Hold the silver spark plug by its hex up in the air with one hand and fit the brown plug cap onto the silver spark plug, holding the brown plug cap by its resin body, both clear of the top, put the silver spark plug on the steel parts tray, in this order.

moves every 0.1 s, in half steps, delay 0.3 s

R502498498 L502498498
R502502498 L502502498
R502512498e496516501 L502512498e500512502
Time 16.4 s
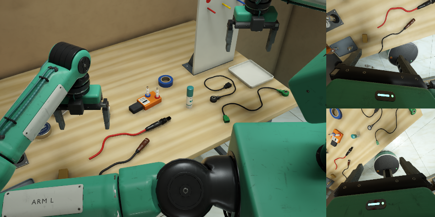C543 R564637467499600500600501502110e651594434 L449662408500600501600500502110e412637329

R504528497e498532500 L504526497e499528504
R504540497e498544500 L504540497e499540504
R502550498e498550502 L502548500e500546500
R502552498e499550504 L502552498e500544500
R502542498e498544502 L502542498e500538500
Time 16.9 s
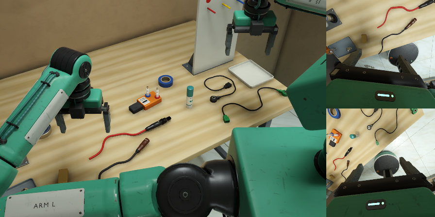C543 R564642467499600499600501502110e651598434 L449667408500600501600499502110e412640329

R504536497e498540500 L502536498e500536502
R504536497e496540501 L502534498e499536504
R502540498e496542501 L502538498e499538504
R502540498e496544501 L502540500e500540502
R502540498e496544501 L502540500e500542502
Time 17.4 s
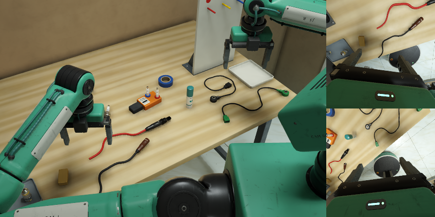C543 R564654467499600499600501502110e651609435 L449679408501600501600499502110e412652328

R502540498e496544501 L502538498e500542502
R502540500e496544501 L502538498e500540502
R502534498e496540501 L502534498e499538504
R502522498e496532499 L502522498e499532506
hold
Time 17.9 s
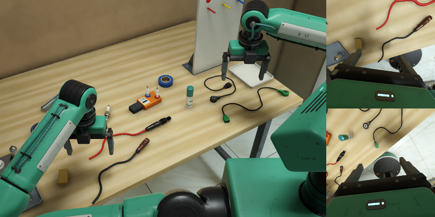C543 R564665467499600499600501502110e651621434 L449690408501600501600499502110e412663329

hold
hold
L504500497
hold
L507500503502502500460
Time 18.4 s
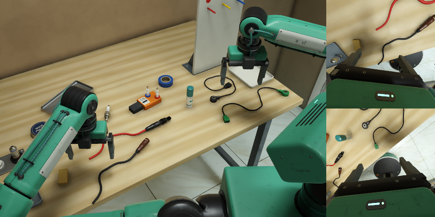C543 R564669467499600500600501502110e651627434 L449694408500600501600500502110e412669329

L523502518504508501460
L546502535506516501460
L567504552510524500462
L577506562514528500500
L584508567514530498500
L584510567514530498500e506436574
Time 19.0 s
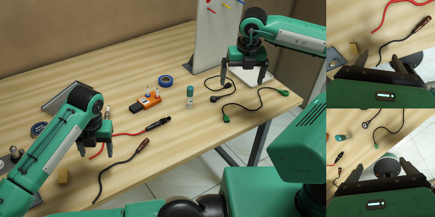C543 R563669467499600499600501502110e651627434 L454695412500600503600500496064e411666333

L582514565515532495500e512432571
L570512557515532495500e512446557
L556516543513530494500
L539518530513528494500
L523516516512522496500e504490510
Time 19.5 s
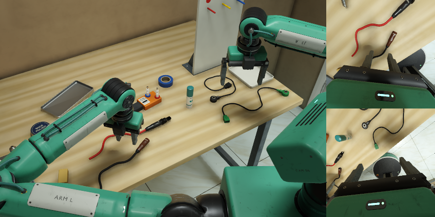C543 R564670467499600499600501502110e651627434 L477699431506599515594500466043e413649355

L513512506508516497500e500494500
L506504501506508497500e499500496
L502502500
hold
hold
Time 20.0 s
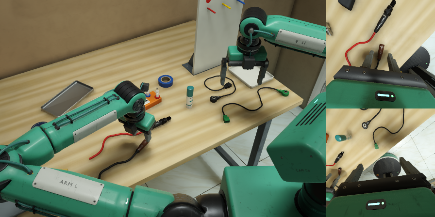C543 R563669467499600499600501502110e651627434 L485703437513597521586500448043e414646358

hold
hold
L503496495
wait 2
L502502498
L502520500500502500500
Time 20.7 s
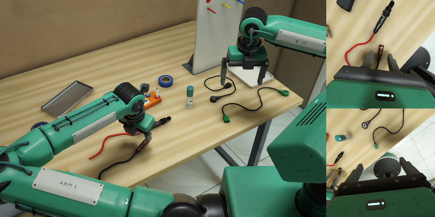C543 R563669467499600499600501502110e651627434 L485703437514596522585500448043e414647357

L502538500
L500542498498502500500
L500538498e504494512
L502528498e504492510
L502516498e503496508
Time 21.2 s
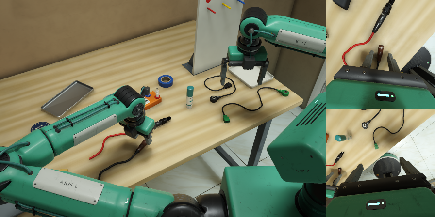C543 R563669467499600499600501502110e651627434 L485707437514597522585500447043e414647358

L502506498e501498504
hold
L502498498
hold
L502498498500500502460
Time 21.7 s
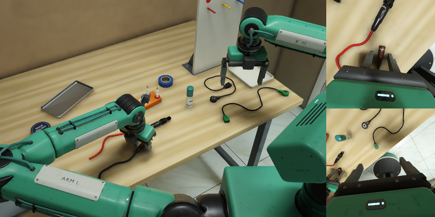C543 R563669467499600499600501502110e651627434 L485714437514597521584499446043e414646359

L502498500500500502460
L502498500500500500460
hold
hold
hold
L504496497
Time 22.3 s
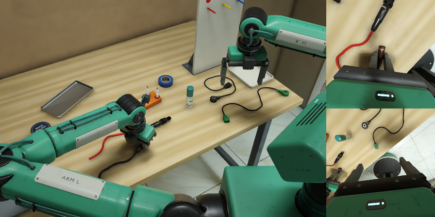C543 R564669467499600499600501502110e651627434 L485714437514597521584500446019e414646359

L506484499
L515468504502502500500
L535460512500506500500
L556460521500508500500
L578468530500510500500
L591480535500510500500
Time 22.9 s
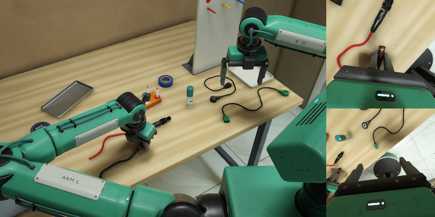C543 R563669467499600499600501502110e651627434 L487710438514597522584500446018e416643362

L597496536500510500500
L595510535502510500500e571444596
L578520530502510498500e564462581
L559524523502508498500
L535526512502506500500
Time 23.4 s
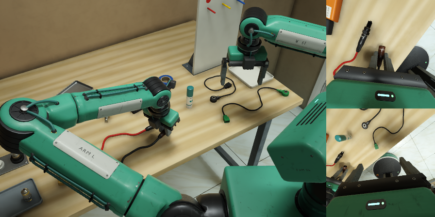C543 R564670467499600499600501502110e651627434 L509706446515597519579500438018e431625386

L519526505502504500500
L510520500500504500500
L504512499
L502506500
hold
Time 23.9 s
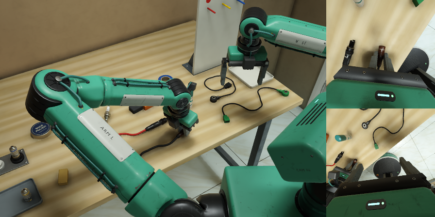C543 R563669467499600499600501502110e651627434 L520713450517597519575500434018e439623396

L502498498
hold
R504498497500500500460 L502498498500500500524
R504498497500500500460
R502498498500500500460
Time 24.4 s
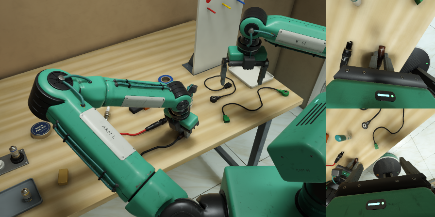C543 R564669467499600499600501502110e651627434 L520714450517597519574500433018e439623397

R502498498500500500466
hold
hold
L502494498
L500478500
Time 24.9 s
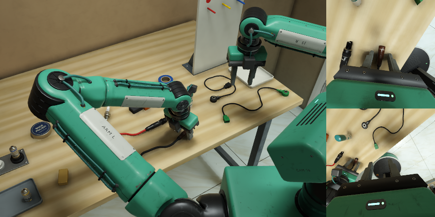C543 R564669467499600499600501502042e651627434 L520714450517597519574500433042e439623397

R499500496502502502500 L494460501
R482506491504508501500 L477444506502492500500
R463514484508514501500 L456434514502484500500
R441524477510522498500 L430438520502478500500
R431530473514526498500 L411446525502474498500e460514444
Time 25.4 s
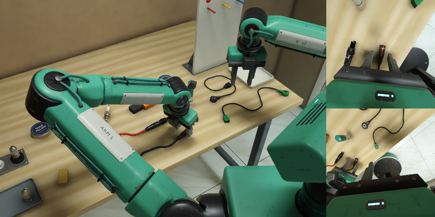C543 R563670466499600500600501501042e651627434 L519709451517597519575500434042e438622395

R424534470514528500500 L401460529502472498500e461524450
R424538468514530500500 L397470529502472500500e466526457
R428542469514530498500 L396480532502474502500
R430544471513528496500 L394488532502476502500
R435544472513528496500 L393496530502476502500
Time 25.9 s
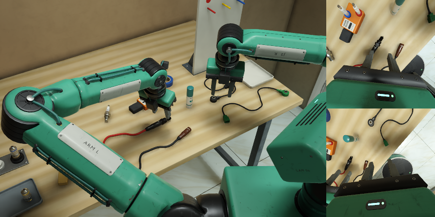C543 R544679459502599511597500476042e634625435 L495695459514596524589499454042e427625378

R441548473513530496500 L393502530502474502500
R449548476513530496500 L393510530504472501500e485528484
R458548481513528494500 L399516529504472501500e488526490
R469546487513526494500 L411524525502470502500e493520497
R482540491511522494500 L432528519502470502500
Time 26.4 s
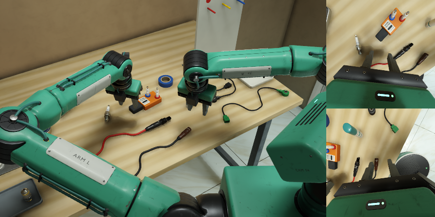C543 R526692453512597521587500450042e612627432 L466695468508595529597500476042e421631370

R495532493508518497500 L459528511504474501500
R499522496506514497500 L481522505504482501500
R502512498 L496512499
L500502498500496500500
hold
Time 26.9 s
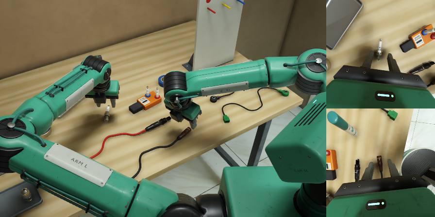C543 R521702451522594526575500434042e600631430 L450702473500595532600500499042e420635370

hold
R502498498500502500500
hold
R502498498500500500500
L504496499
hold
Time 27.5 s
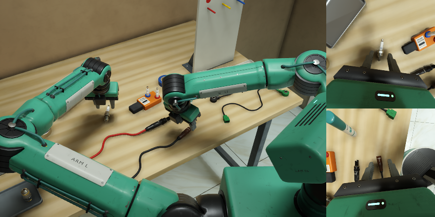C543 R521703451523594526575500433042e600631430 L450703473500595532600500501042e420635370

hold
hold
R498520500 L502520498
R495542505500498500500e484522501 L502542500500500502500
R495548505 L500548500
R498538500 L502538500
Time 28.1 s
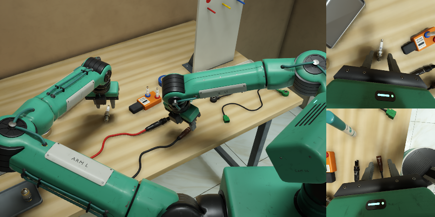C543 R521703451523594526574500433042e599632430 L450703474500595532600500501042e420635370

R502528498 L502526498
R502518498 L504518497
L502508498502500500500
hold
hold
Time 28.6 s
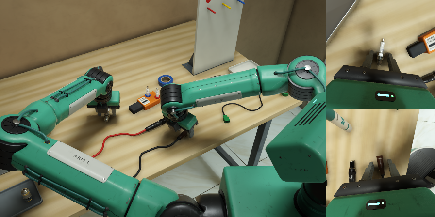C543 R520714452523594526575500434042e597637430 L450714474499595532600500501042e420637373

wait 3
R504498497
hold
R504496497
hold
hold
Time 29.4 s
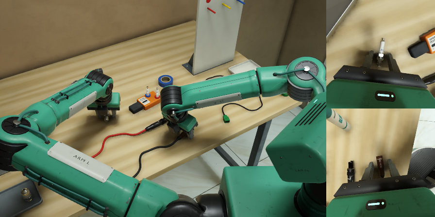C543 R520715452523594526575500434042e597637430 L450715474500595532600500501042e420637372

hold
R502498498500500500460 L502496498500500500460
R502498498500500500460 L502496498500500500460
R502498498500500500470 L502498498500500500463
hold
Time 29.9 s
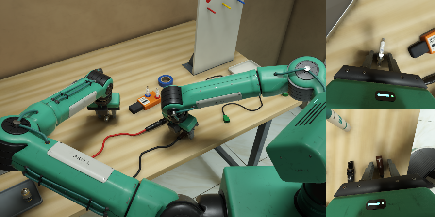C543 R520714452523594526575500434030e597636430 L450715474500595532600500501037e420637372

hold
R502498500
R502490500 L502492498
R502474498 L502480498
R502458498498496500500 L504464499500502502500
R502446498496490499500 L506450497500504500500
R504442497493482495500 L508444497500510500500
